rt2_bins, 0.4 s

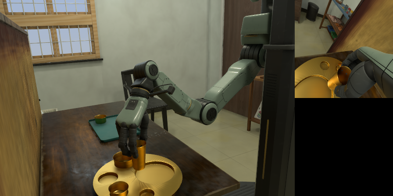R -109 700 843, 0 -1 -100, -62 78 0, 45, tips 19 22 149, 31 87 150, 7 86 150, -13 52 67. Base. Camera -744 913 1185, 90 -36 -25, -39 -92 -5

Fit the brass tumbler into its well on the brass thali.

0 69 136 121 127 127 137 188 128 128 128 128 128 128 128 128 128 128 128 128 128 128 128
